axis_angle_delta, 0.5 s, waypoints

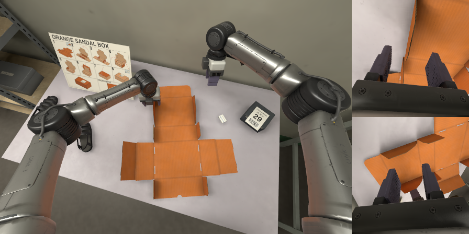R 593 -150 273, -31 -1 -95, -95 -3 31, 40. L 563 121 123, 0 0 -100, 6 -100 0, 60. Base. Head 0 69. Camera 216 0 803, 36 0 -93, 0 -100 0

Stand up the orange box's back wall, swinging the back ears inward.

right position: 0.0 0.0 0.0
left position: 0.0 0.1 -4.1; gripper: 2.0
base: 0.0 0.0 0.0
head: -0.1 -0.1
